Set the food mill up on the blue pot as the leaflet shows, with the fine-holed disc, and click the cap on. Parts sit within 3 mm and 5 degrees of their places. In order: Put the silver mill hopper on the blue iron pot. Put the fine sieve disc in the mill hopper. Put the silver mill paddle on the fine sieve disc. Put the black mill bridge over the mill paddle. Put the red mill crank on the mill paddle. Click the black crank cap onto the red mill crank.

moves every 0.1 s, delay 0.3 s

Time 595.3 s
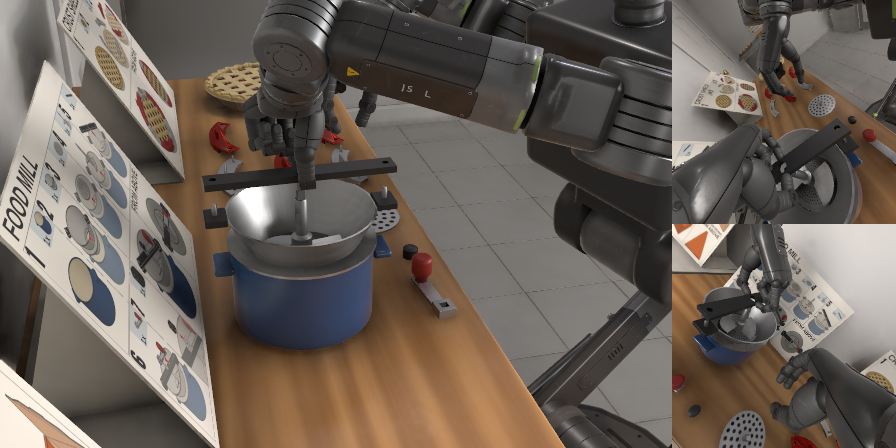C529 R505594492500600499411500455026t515526624i523568625m506567625r490540566l478539559e502554578 L491594446500600499522499402012t518472606i518435608m506455563r490457556l478458551e567561410

L501502499503502500500
L501504499
L502504500
L502505501
L502505501e502500499
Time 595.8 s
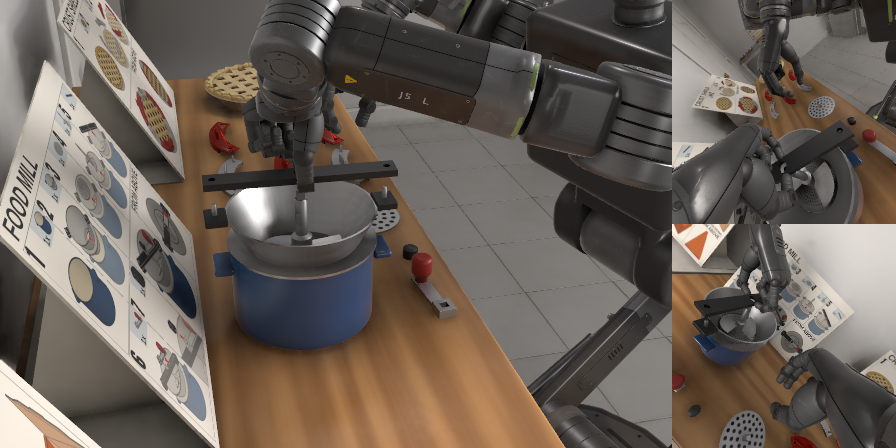C529 R505594492500600499411500455026t515526624i523568625m506567625r490540566l478539559e502554578 L491594446500600502520502402012t517472607i518435608m506455563r490457556l478458551e566563410

L501505500
L501504500
L501506500
L501505500
L501504500
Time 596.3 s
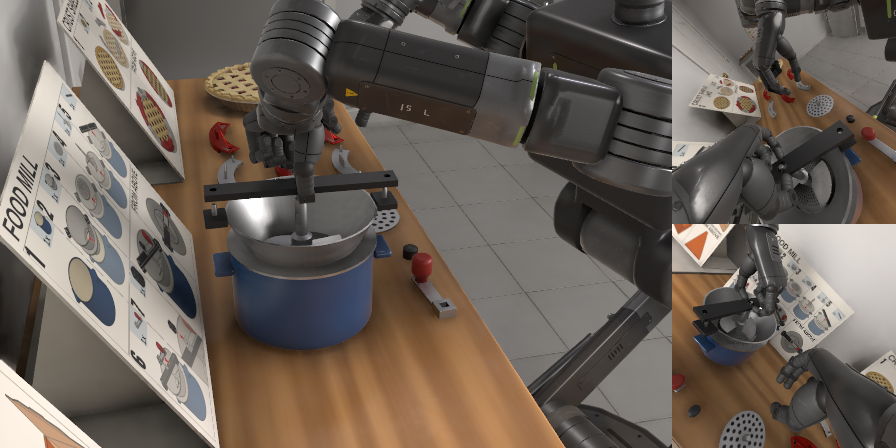C529 R505594492500600499411499455026t515526624i523568625m506567625r490540566l478539559e502553578 L491597446500600502519502402012t517472606i518435608m506455563r490457556l478458551e567563409

L502505501
L501499500
L501498500
hold
hold
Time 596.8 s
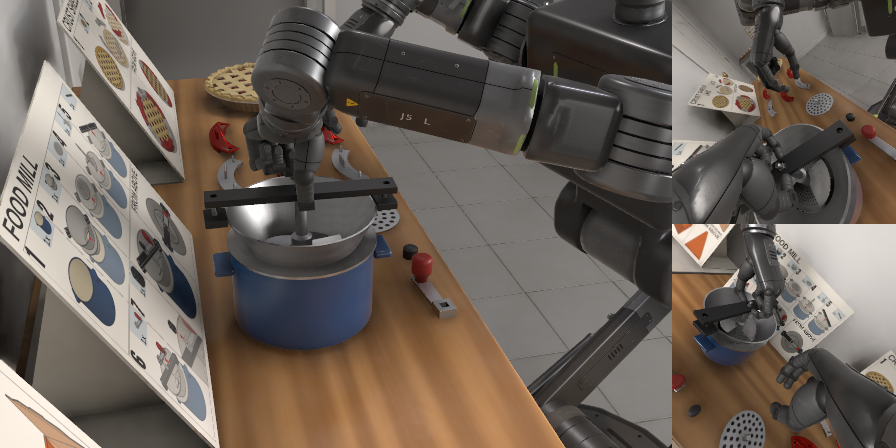C529 R505594492500600499411500455026t515526624i523568625m506567625r490540566l478539559e502553578 L491599446500600502520502402012t517472606i518435607m506455563r490457556l478458551e567565408

hold
hold
L501494501
L501491501
hold
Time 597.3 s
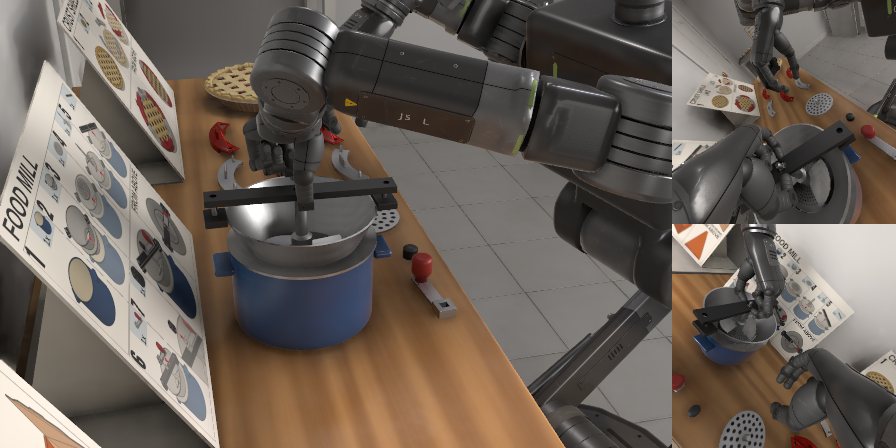C529 R505594492500600500411500455026t515526624i523568625m506567625r490540566l478539559e502553578 L491599446500600502519502402012t517472606i518435607m506455563r490457556l478458551e567565409

L502497500t501496499
hold
hold
hold
L501499500501499501500
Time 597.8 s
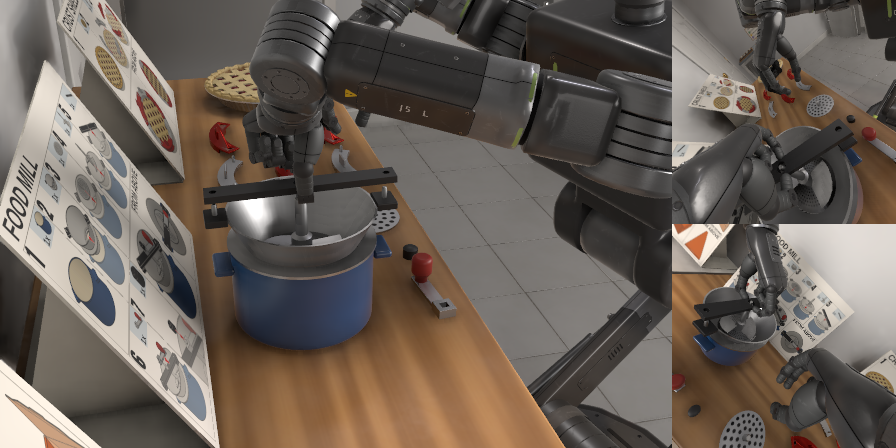C529 R505594492500600499411500455026t515526624i523568625m506567625r490540566l478539559e502553578 L491597446500600502519502402012t517472606i518436607m506455563r490457556l478458551e567564409

L501500500501497504500
L501501500
L501503500500499502500
L501505501
L501505501
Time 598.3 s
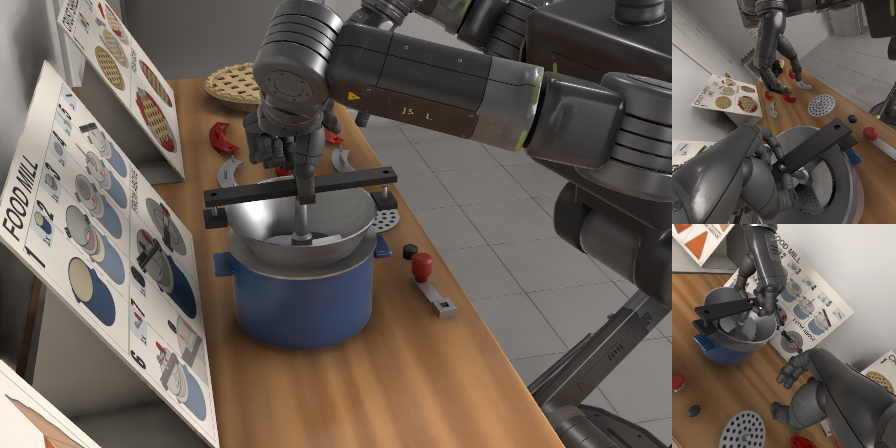C529 R505594492500600499411500455026t515526624i523568625m506567625r490540566l478539559e502553578 L491597446499600503521503402012t518472607i518436607m506455563r490457556l478458551e568564408

L501505500
L501505500
L501505500
L502503500
L502503500
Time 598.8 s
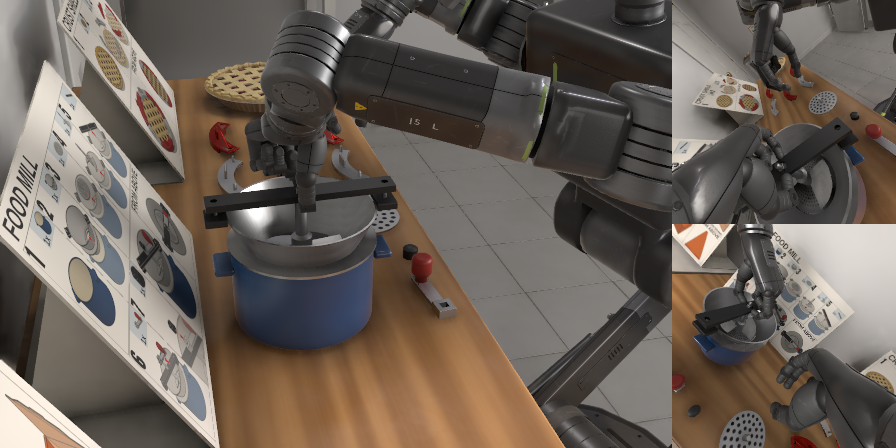C529 R505594492500600499411500455026t515526624i523568625m506567625r490540566l478539559e502553578 L491600446496600503522504403012t518472607i518436607m506455563r490457556l478458551e569566406

L501502500
L501502500
hold
hold
R505500495500503500500t500494500i500505500m500506500 Lt500498499i500504498
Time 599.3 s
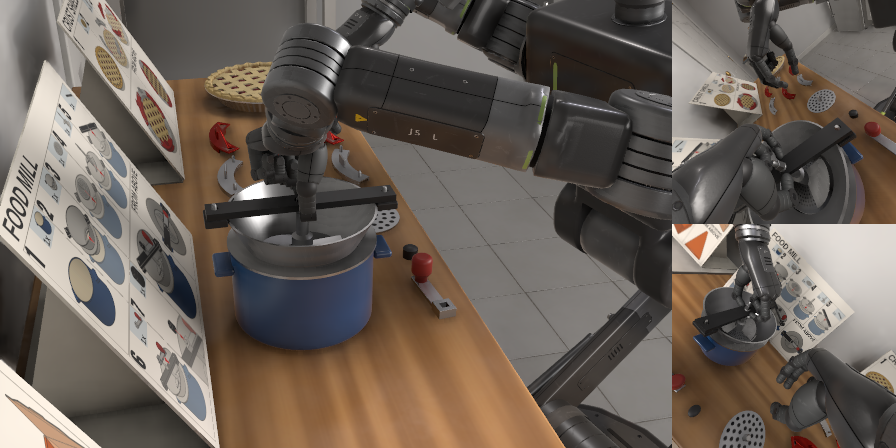C529 R505594492500600499411500455026t515526624i523568625m506567625r490540566l478539559e502553578 L491602446497600503522504403012t518472607i518436607m506454563r490457556l478458551e569567406

R510502489500506500500t500489500i500511500m500511500 L501500500t500500501i500501500
R513504484500510500500t500489500i500511500m500511500 Lt500501500i500499500
R514507483500514500500 Lt500502500i500498500
R515509482500517500500 Lt500503500i500498500
R515511482500518501500 L501498500t500504501i500497500
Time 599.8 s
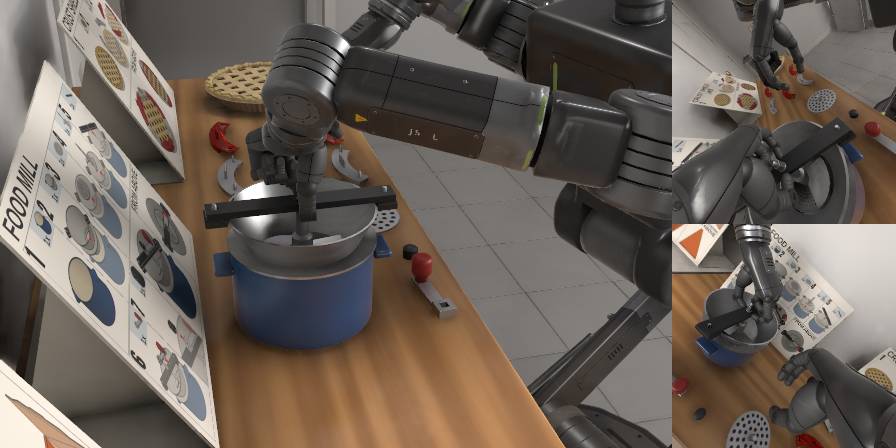C529 R507595489500600499408500460041t515519625i523575625m506575626r490540566l478539559e502552575 L491602446497600503522504403012t518472607i518435608m506454563r490457556l478458551e569567405

R516511481500519501500e510484458 L501487500t499506500i499493500m500501504r500502504l501502502
R515512482500518500500e516480460 L502476500500499501500i499494500m500502507r500501503l500501503
R515511482500518500500e519480461 L504468497500497501500m500502507r500502507l501502506
R515512483500518500500e519484463 L507467491500493500500i499499500m500501507r500501504l500501504
R515513483500518500500e517492462 L511470480500488499500r500500504e517482492
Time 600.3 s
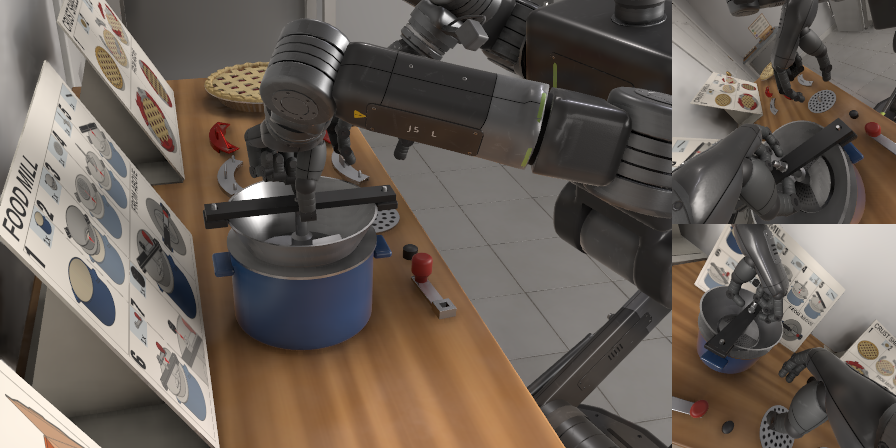C529 R514600480499600500401499486050t515514625i523580625m506579626r490540566l478539559e504546555 L491601446497600503522504403019t518477607i518430608m506455564r490457557l478458551e569566406

R514513483500518500500 L515475471499483499500r500500502l500500502
R514514483500519500500 L518481465499481499500m500500501r500500502
R514514484500518500500 L519485463500481499500r500500502
R513515485499518500500e507516467 L519489462500481499500m500500501r500500502l500500501e531494483
R511515486499517500500e502524470 L518490462499480499500r500501501e531493485
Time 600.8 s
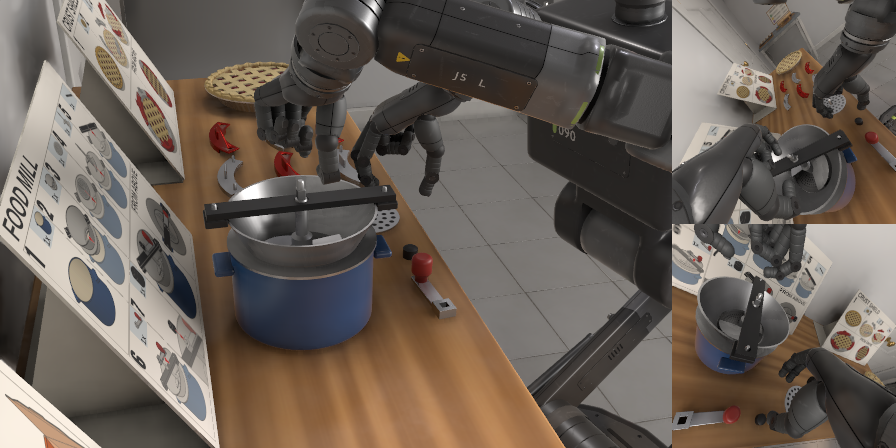C529 R521607470499600500402499522050t515514625i523580625m506579626r490540566l478539559e513540535 L496585436496600502541503409023t517480607i516427608m506457573r490459564l478460558e576558403

R510515489500515499500e499527474 L519492462499480499500r500501501e531496486
R508513492500512499500e501521480 L519493462500480499500l501500501e530497487
R506511495500508500500 L520495461500481499500
R504509497 L519496463500481499500
R502506500500501500500 L517499467500484499500
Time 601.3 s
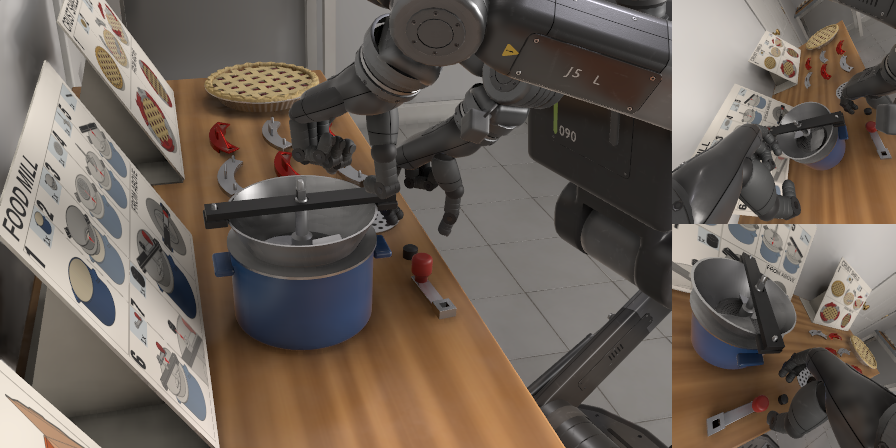C529 R527615463500600500413500550050t515514625i523580625m506579626r490540566l478539559e516549519 L505581416498600500570502428023t517480607i516427608m506457574r490460566l478460559e593555393

L514500473499487499500
L510501480499492499500
L506502488499496499500
L503501494
L502500499
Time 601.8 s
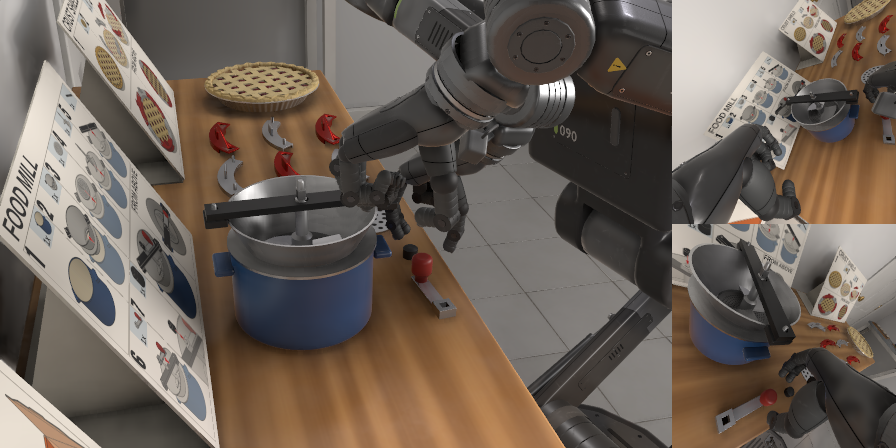C529 R528619461500600500416500554050t515514625i523580625m506579626r490540566l478539559e516553515 L513581398499600500587501451023t517480607i516427608m506457574r490460566l479460560e606556388

hold
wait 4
R500499502 L499498503
hold
hold
hold
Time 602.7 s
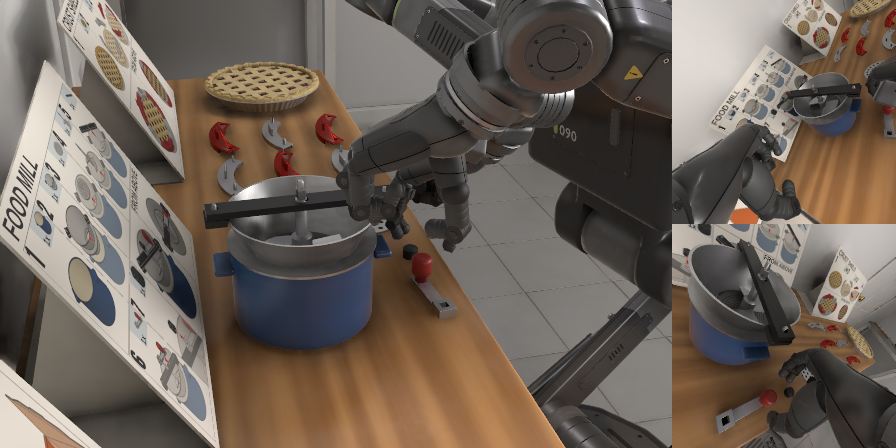C529 R528619461500600500416500554050t515514625i523580625m506579626r490540566l478539559e516553515 L515581395500600500588500453023t517480607i516427608m506457574r490460566l479460560e608557387

hold
Lt500502504i500497506m500500504
Lt501510513i501487515m499495523
Lt500521517i503476516m499471544
Lt499527511i506476509m500448543
Lt500521504i506483502m501445525
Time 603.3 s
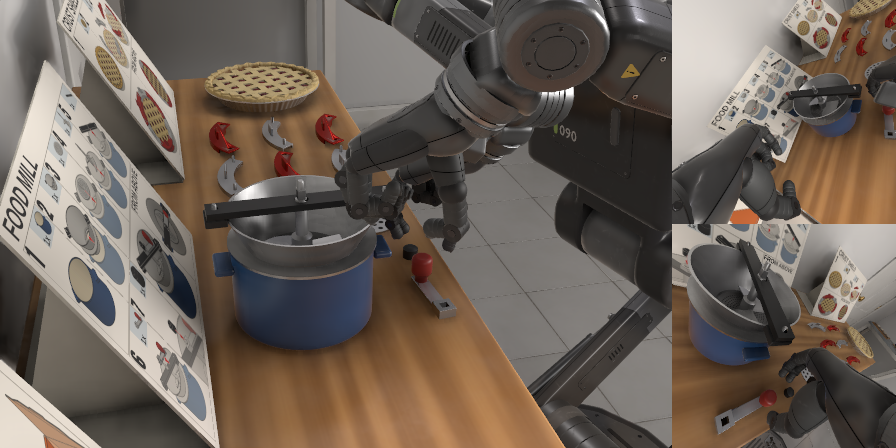C529 R528619461500600500416500554050t515514625i523580625m506579626r490540566l478539559e516553515 L514581396500600500588500453026t517481609i516424612m506457577r490460566l479460560e607556387

Lt498512500i504493500m501467506
Li502497499m501484500
hold
R500500501t500504500i500498500m500497500
R500506501t500506500i500495500m500495500e495511499
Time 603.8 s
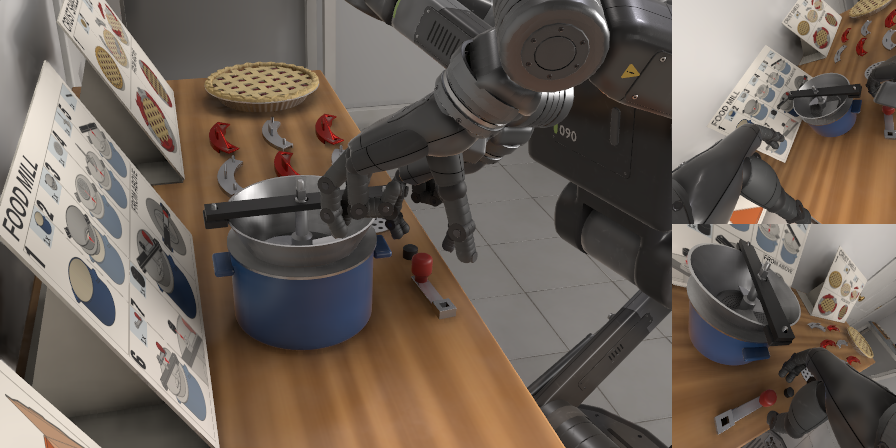C529 R528619461500600500416500554050t515514625i523580625m506579626r490540566l478539559e516553515 L514581396500600500588500453096t516512623i523394624m506399625r490460566l479460560e607556387

R500512502499500500500m500495500e492520497 Le501497501
R500517502t500505500i500496500m500494500e493522496
R500517501t500504500i500496500m500495500e496514497
R501515501t500504500i500496500m500494500
R501509501t500504500i500496500m500494500
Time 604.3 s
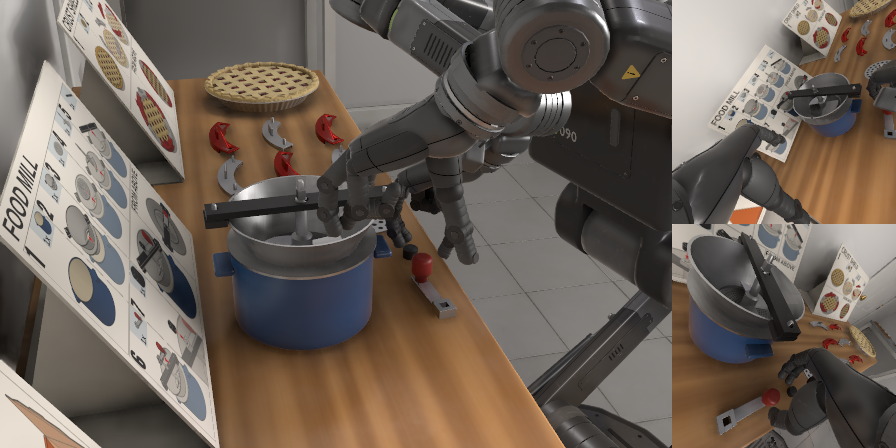C529 R528622461500600500416500554040t515520625i523575625m506574626r490540566l478539559e514557515 L514581396500600500588500453096t515512623i523398626m506394625r490460566l479460560e607556388

R501504502t500505500i500496500m500494500
R500501502t500505500i500496501m500494500
Rt500505500i500496501m500494500
Rt500505500i500495500m500494500
Rt500500499i500493499m500499499
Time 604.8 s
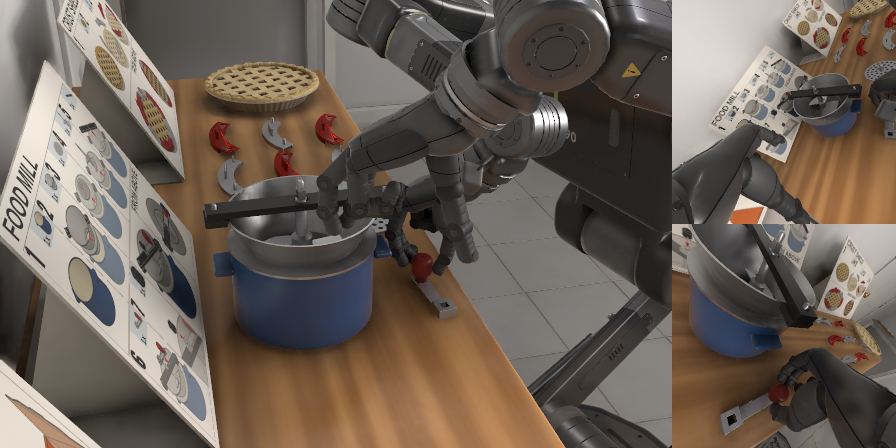C529 R528628461500600500416500554026t515526625i523569625m506565626r490540566l478539559e513561513 L514581396500600500588500453096t515512623i523398626m506394625r490460566l479460560e607556388

Rt500500499i500493499m500500499
Ri500494500
Rt501510498i500499499m500495498
R501499501t502517496i499497498m499492497r500500497l501500497
Rt501513498i499498499m500495499
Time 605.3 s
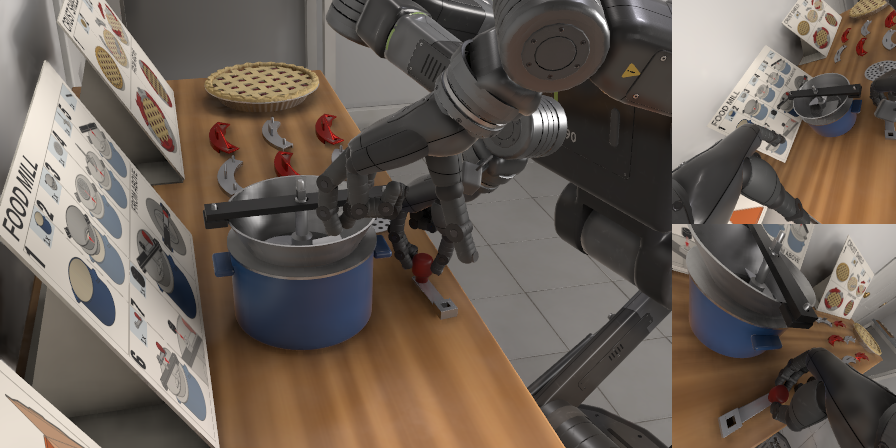C529 R528628461500600500416500554021t515526624i524562626m506562625r490540566l478539559e513561513 L514581396500600500588500453096t515512623i523398626m506394625r490460566l479460560e607556388

Rt501512497i499495498m500494498r500500497
R501498502t501513496i499493498m500493497r500500497l501500498
R502490502t501514496m499492497l500500498
R505480502500499501500t501515496i499493498r500500497l500500498
R510470503500494501500m500492497r500500497l500500498e507480503
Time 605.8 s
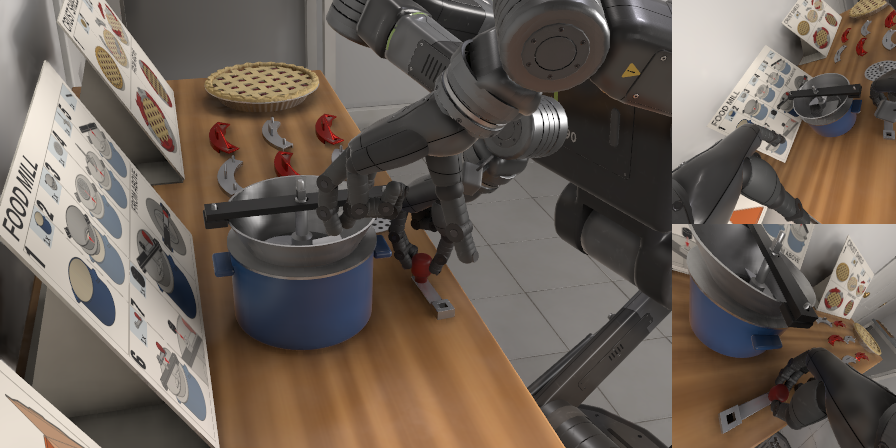C529 R528628461500600500416500554018t515529624i524563625m507562625r490540563l479539556e513561513 L514581396500600500588500453096t515512623i523398626m506394625r490460566l479460560e607556388

R515464504500488500500t501516496m500492497l500501498e509473506
R514460504500484500500i499492498r500501497l500501498e507473510
R510459502500482500500t501516495m499491496e507471514
R502459499500480500500t501517495l500501499e508468518
R496459497500480500500r499501499l500501499e510465522
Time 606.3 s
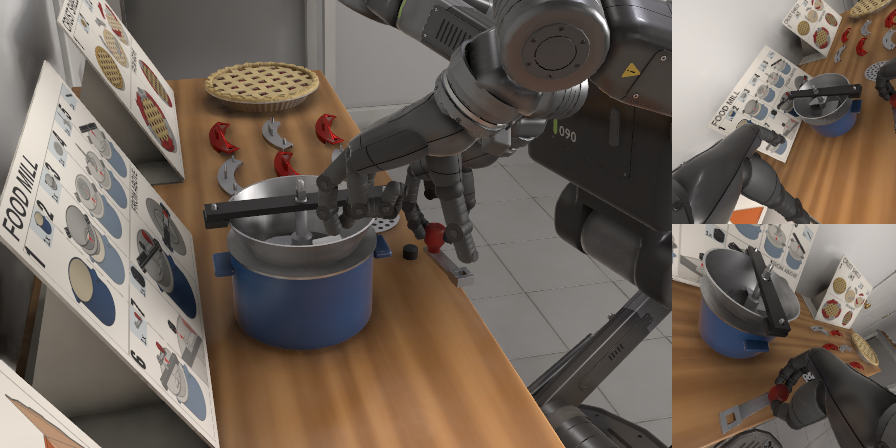C529 R533616462499600500411500545017t515530624i524563625m506561625r490540559l479540553e515554515 L514581396500600500588500453096t515512623i523398626m506394625r490460566l479460560e607556388

R488460495500480500500i498491497e511466525
R482463493500481500500t501518494m500491496r499501499l500501499e506475525
R476467491500480500500m500490496r500502499
R472471490500480500500
R469475490500480500500
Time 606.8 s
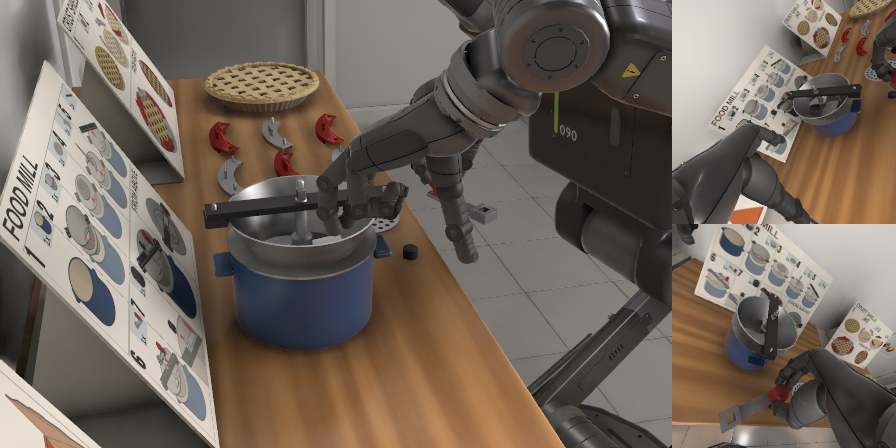C529 R531596460500600500401500511017t515530625i524563625m506561625r490542556l478541551e520537525 L514581396500600500588500453096t515512623i523398626m506394625r490460566l479460560e607556388

R466479490499480500500t500520494i499490497
R465482489499480500500
R464485489500480500500
R463489489500481501500
R462492489499481501500
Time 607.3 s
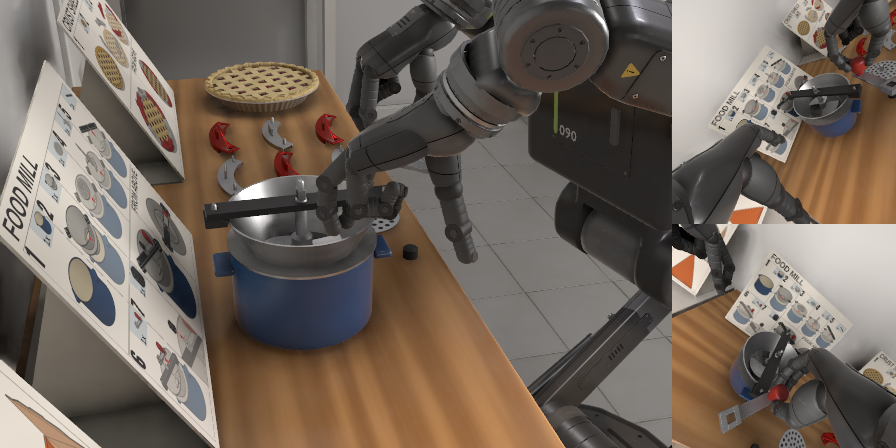C529 R515583454500600500403500476017t515530624i524562625m506561625r490543556l478542551e515536536 L514581396500600500588500453096t515512623i523398626m506394625r490460566l479460560e607556388

R461495490499480500500
R461498490499480500500
R461501490499480501500
R463504491500481501500
R466507492500483500500
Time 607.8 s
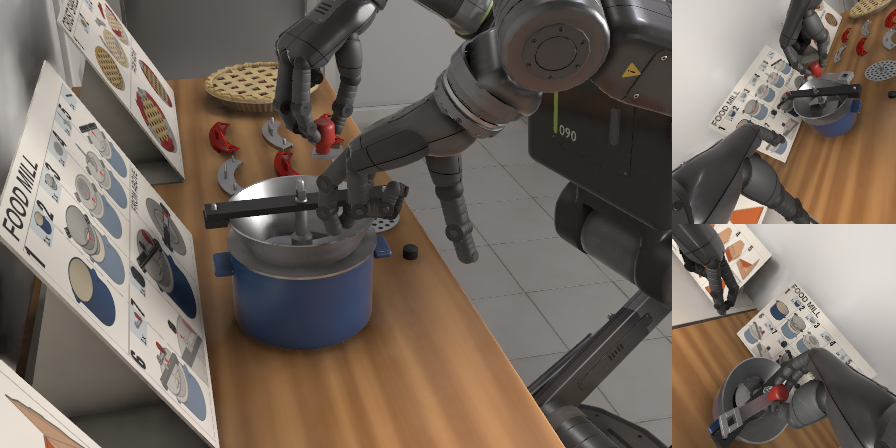C529 R495578448500600500417500444017t515530625i524562625m506561625r490543556l478542551e508543540 L514581396500600500588500453096t515512623i523398625m506394625r490460566l479460560e608556388

R471509493499487500500
R478508496499492501500
R485506498
R494503500
R499501501
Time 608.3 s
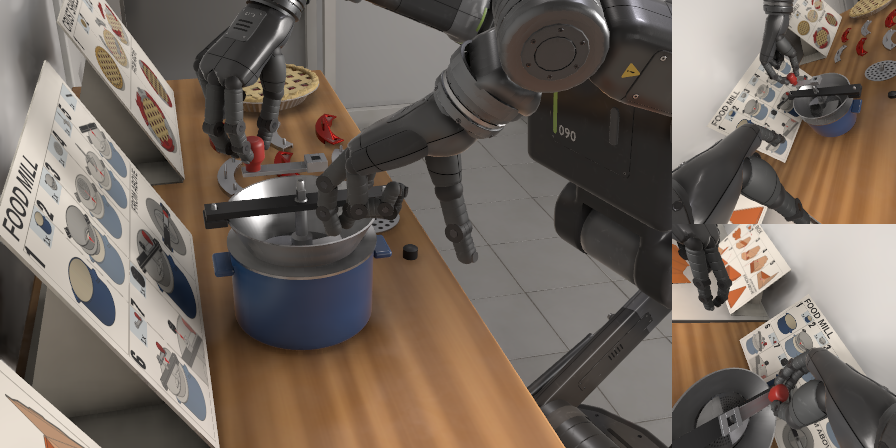C529 R479581443500600500435500424017t515530625i524562625m506561625r490543556l478542551e504553539 L514581396500600500588500453096t515512623i523398625m506394625r490460566l479460560e608556388

hold
hold
hold
R500500501500500499500
R500502501t502519493m500489495
R500503501
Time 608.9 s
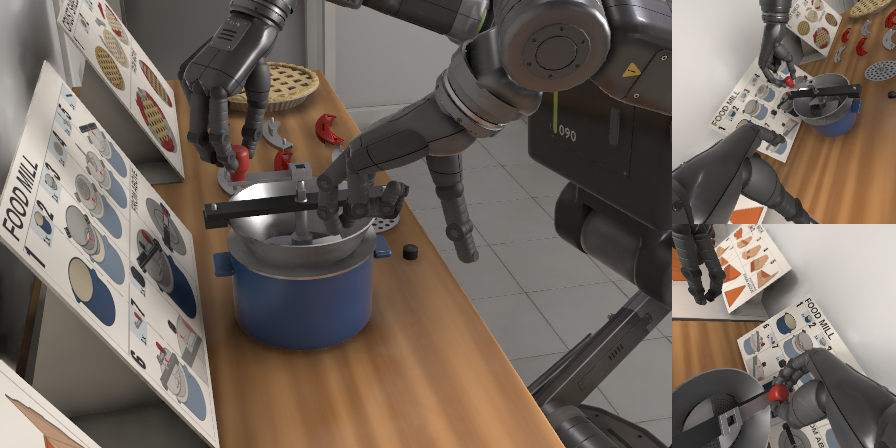C529 R475583443499600500437499422017t515530625i524562625m506561625r490543556l478542551e503555538 L514581396500600500588500453096t515512623i523398625m506394625r490460566l479460560e608556388

R501504502
R501505502
R501505502
R500504501
R500504501
